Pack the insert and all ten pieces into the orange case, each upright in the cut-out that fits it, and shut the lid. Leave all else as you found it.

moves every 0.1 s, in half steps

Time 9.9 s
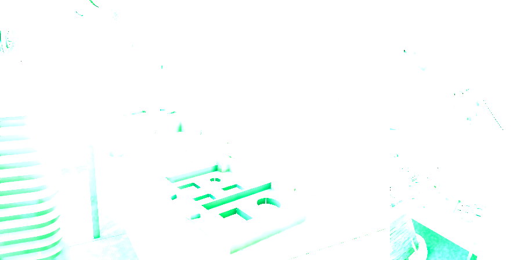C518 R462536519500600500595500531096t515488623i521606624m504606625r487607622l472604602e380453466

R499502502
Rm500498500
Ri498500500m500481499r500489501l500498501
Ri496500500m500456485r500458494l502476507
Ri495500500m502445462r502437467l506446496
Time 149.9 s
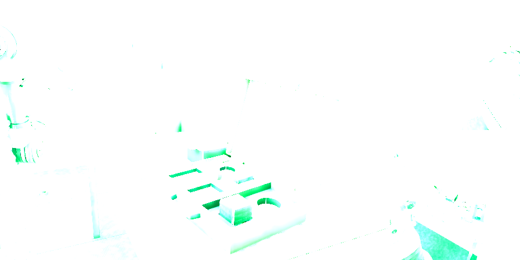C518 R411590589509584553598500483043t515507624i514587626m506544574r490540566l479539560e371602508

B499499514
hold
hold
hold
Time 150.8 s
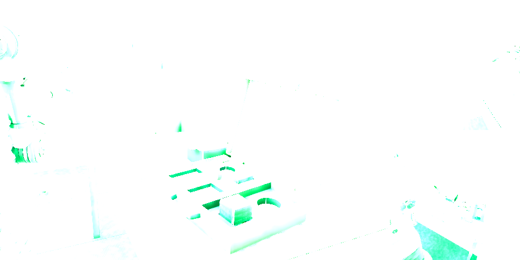C518 R410594593508584553599500485038t515511624i515584626m506544574r490540566l479539560e373602508

R516566548t500504500i500495500
R513556540
R508540529t500501500i500498500
R502522516500500500500t500507499i500492499m500500498r500500498l500500499
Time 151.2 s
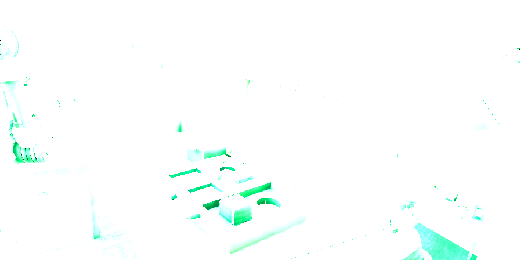C518 R413605602508584553599500485032t515514624i515579626m506544574r490540566l479539560e377602509

R500510506t500502500i500497500m500500499r500500499l500501500
Rt501509499i501491499m500500498r500500498l500500499
Rt500498500i500504500m500500501r500500501l500500501
hold
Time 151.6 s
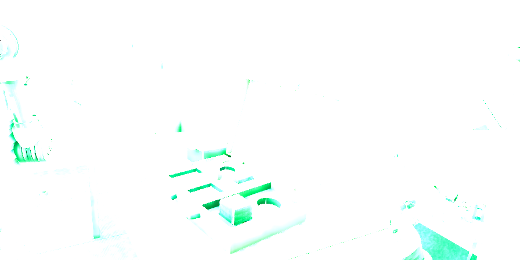C518 R413606603508585553599500485023t516520624i516573625m506544573r490540565l479539559e377602509

hold
R499522513
R502544529
R504554534
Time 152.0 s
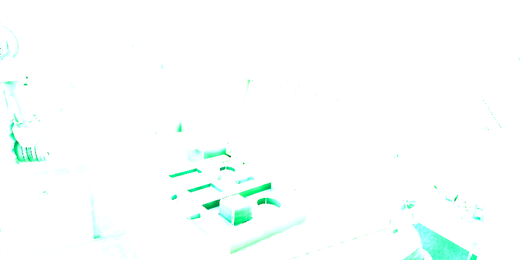C518 R414610605508585553599500485030t515516624i515578625m506544574r490540566l479539560e378602510

R505550532
R503540524
R501528518
R499516511
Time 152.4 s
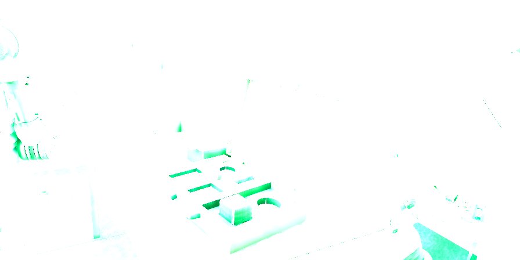C518 R415619611508585553599500485030t515516624i515579625m506544574r490540566l479539560e378601512

hold
hold
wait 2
Rt500506500i500494500
Rt500512500i500488500
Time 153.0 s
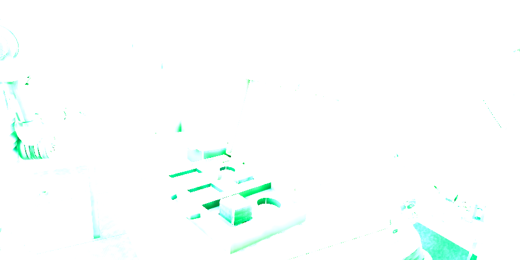C518 R415619611508585553599500485026t515519624i515575625m506544574r490540566l479539560e378601512

hold
Rt500510500i500489500
Rt500499500i500498500
Rt500505499i501492498m500500498r500500498l500500498
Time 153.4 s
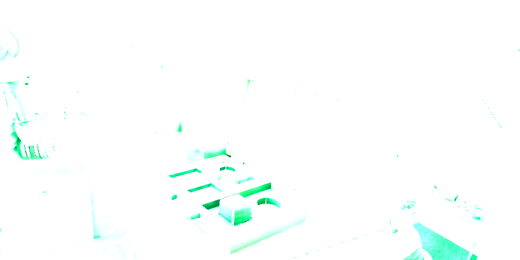C518 R415619611508584553599500485016t515525625i515569626m506544574r490540566l479539560e378601512

Rt501512496i502486495m500500497r500500497l501500497
Rt501516496i502486496m500500497
R498498499t501518496i502484496m500500497r500500497l501501497
R497482497m500500497r500500497
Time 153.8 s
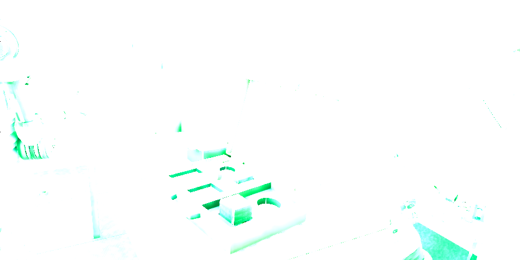C518 R415619611508585553599500485015t515526624i515567625m507544570r490540562l479540556e378601512

R498462492t502517496m500500497l500500498
R497442474500504500500m500500497r500500497l500500498
R497432453500508500500
R496428437500510500500i503483495m500500497r500501497l500501498
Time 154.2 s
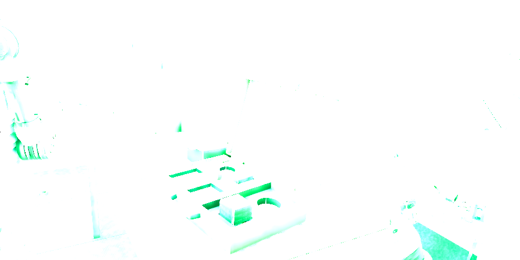C518 R414609606509585553598500483015t515526624i515567625m507544567r490540559l479540554e378601512

R496428428499512498500
R495432423499512498500m500500497l500501498
R494436421500512500500m500501498r499501498
R496444426500510500500
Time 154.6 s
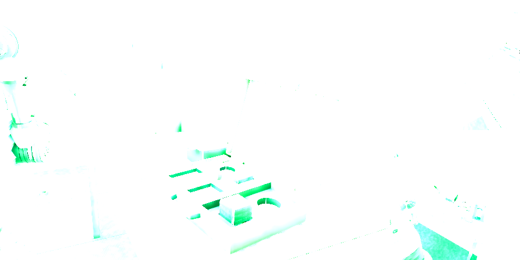C518 R414593589514584552597500474015t515526624i516567625m507544563r490541557l478541552e375602508

R496452437500508500500
R497464453498506501500r500502499l500501499
R496472466498506501500
R497486482
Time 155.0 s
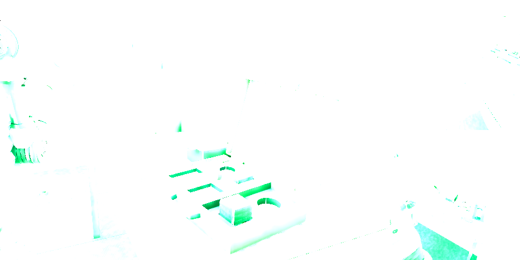C518 R413586580516585551595501470015t515526624i516567625m507545563r490543556l478542551e374602507

R498496492
hold
hold
hold
B497499496
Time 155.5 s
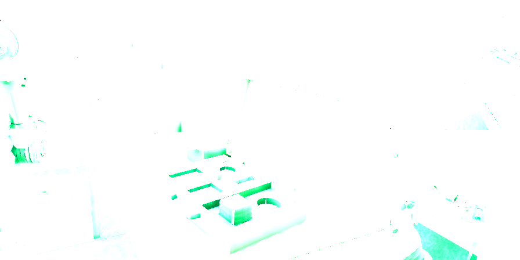C518 R414586580516585551595500470015t515526624i516567625m507545563r490543555l478542551e373602507

B490495482
B479490463
R502500493502500499500 B469485448
B464483439
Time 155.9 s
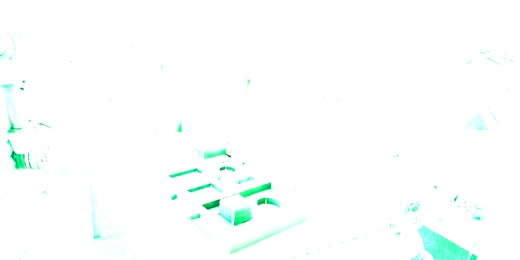C518 R429586561522585549591500459015t515526624i516567625m507545563r490543555l478542551e379602496

B463483438
B468485445
B476489459
B487494477
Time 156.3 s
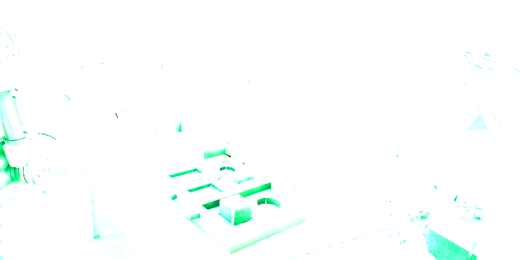C518 R446586533528584546584500446015t515526624i516567625m507545563r490543555l478542551e388602475

B494496487
B492492482
B484486466
B475479451
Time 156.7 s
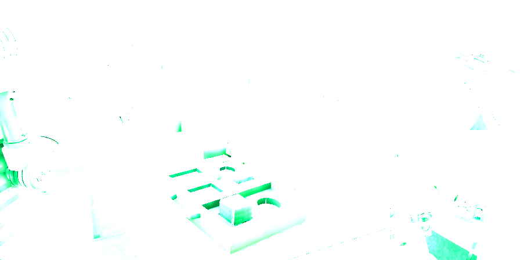C518 R451586525531585543581500442015t515526624i516567625m507545563r490543555l478542551e391602467

B470475441
B469475440
B473478447
B480483459
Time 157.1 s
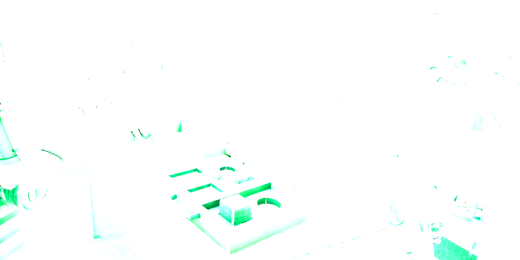C518 R469586486538584537569500428015t515526624i516567625m507545563r490543555l478542551e398602444

B489490475
hold
hold
R497502505
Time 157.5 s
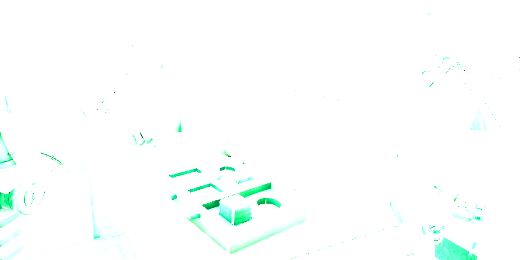C518 R471586481540584536567500426015t515526624i516567625m507545563r490543555l478542551e399602439

hold
hold
Rt503517495i502484495
hold
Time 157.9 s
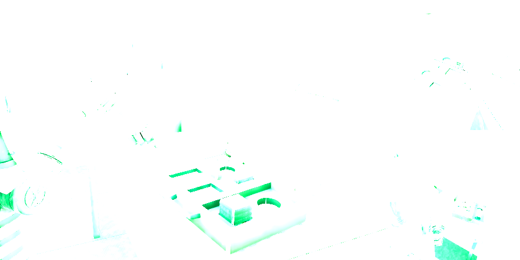C518 R471586481539584536567500426015t516526624i516567625m507545563r490543555l478542551e399602439

hold
R518512503500504500500
R540524507500508500500
R565536511500512500500
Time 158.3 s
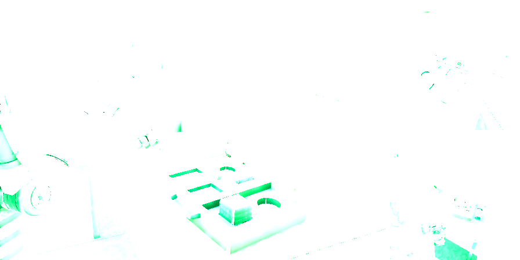C518 R476589482541584535565500424015t516526624i515568625m507545563r490543555l478542551e404602437

R574540512500514500500
R574540512500514500500
R563536511500514500500
R548528507500510500500
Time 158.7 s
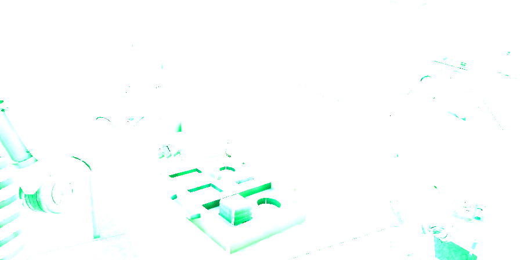C518 R489596484543585531558500418015t516526624i515568625m507545563r490543555l478542551e418600434

R533518505499506498500
R518510503
R507506502500502500500
hold
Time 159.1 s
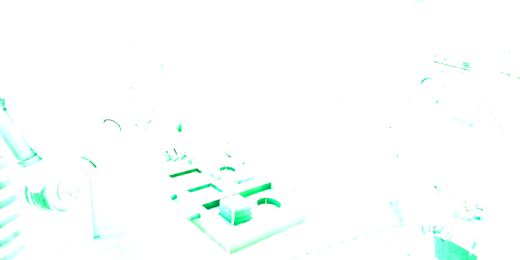C518 R494598485544585530555500417015t516526624i515568625m507545563r490543555l478542551e421599434

hold
hold
R499504496506498507500t501516495
R500510494513498517500
R504512491517498522500
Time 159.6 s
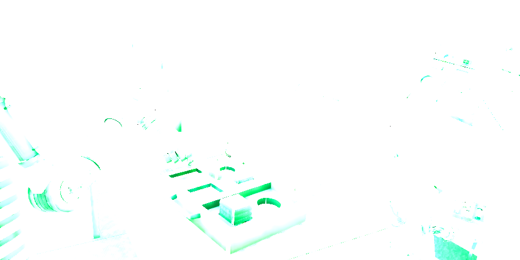C518 R494600484538586535556509417015t516526624i515567625m507545563r490543555l478542551e424598431

R502514493517496524500
R501512496514496521500
R498512499511498516500
R498516501
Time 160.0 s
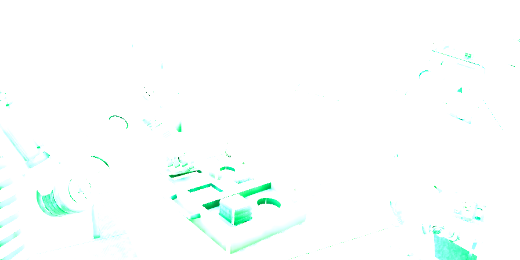C518 R495602484527586543555523420015t516526624i515567625m507545563r490543555l478542551e432594423

R498518501
R504514499
R510508499499500498500
R505506503493500490500
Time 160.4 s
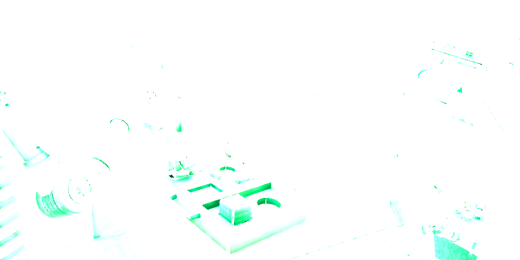C518 R496604484527586543555523420015t516526624i515567625m507545563r490543555l478542551e433594421

R495508505484500480500
R486510508480500473500
R486510508480500473500
R489512505486500481500
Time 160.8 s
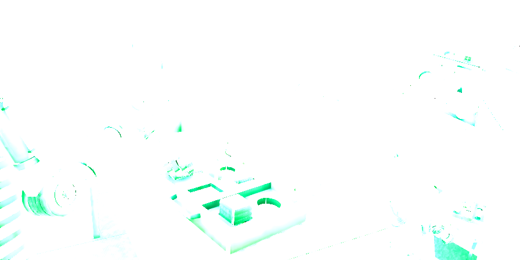C518 R495606484541585532557503418015t516526624i515567625m507545563r490543555l478542551e422599429

R495512504
R498508501
R498504501
hold
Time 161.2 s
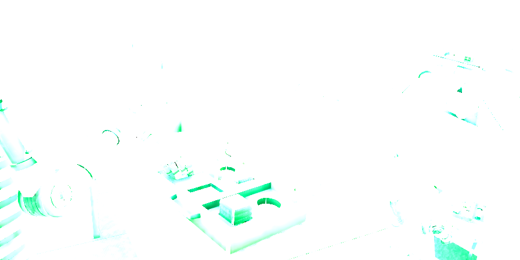C518 R494607485543585531557501418015t516526624i515567625m507545563r490543555l478542551e419600430

Rt500517496
hold
Rt500509498i501492498
R498500501t501500500i500499500
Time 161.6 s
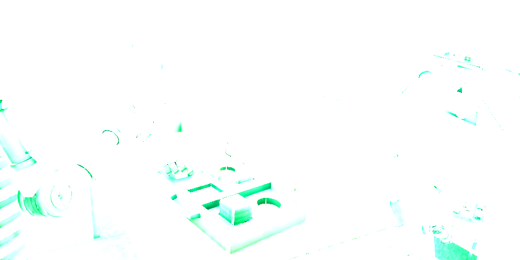C518 R494607485543585531557501418016t515525624i515568625m507545563r490543555l478542551e419600430

R498498501t500498500i500502500
Rt500496500i500504500
R498488501t500492500i500509500m500499503r500499502l500499501
R498472501t500492500m500500506r500496504l501497503
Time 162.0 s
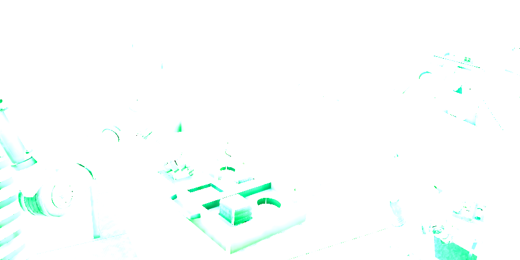C518 R494606485543585531557501418025t515519624i515574625m507544565r490543557l478542551e419600430

R503458503500492500500t500495500m500498507r500499505l500498504
R512450507501480498500m500500506r500499503l501498506
R519450509501470498500m500500505r500500506
R524450512503466497500l501500504
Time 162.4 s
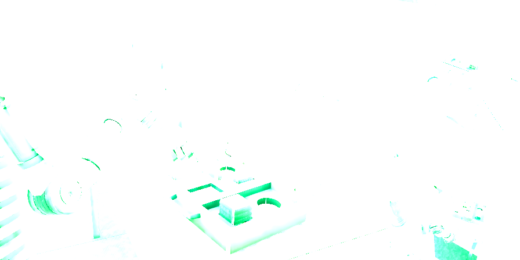C518 R497596486539584538569501427030t515516624i515577625m507544573r490540563l479539557e425598428

R527456515503464497500r500500504l500500502
R530460517503464497500r500500502l500500502
R530464518501466498500m500500501
R528468517501468498500
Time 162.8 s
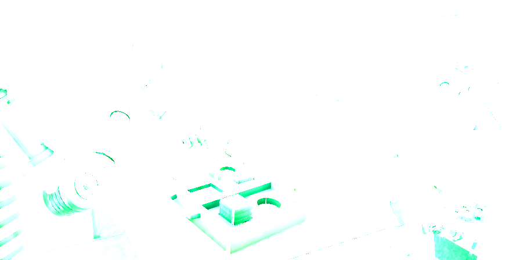C518 R503587490530583547584501446030t515516624i515577625m507544574r490540566l478539560e437591419

R525474514501474498500
R520480511501480498500
R511486509502488499500
hold
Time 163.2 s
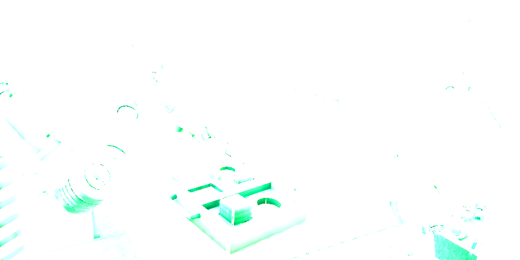C518 R507584492524582551590500457030t515516624i515577625m507544574r490540566l478539560e446584412

R499500502
hold
hold
B502498504
B507491517
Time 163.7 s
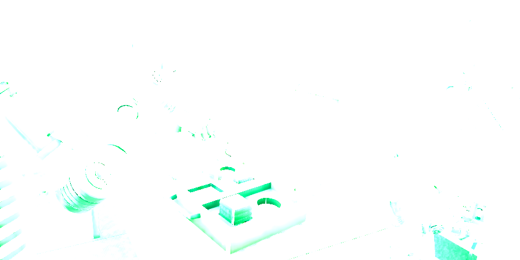C518 R506583493524582552591500458030t515516624i515577625m507544574r490540566l478539560e447584412

R501502502 B516482534
B524473551
B529467562
B532464568
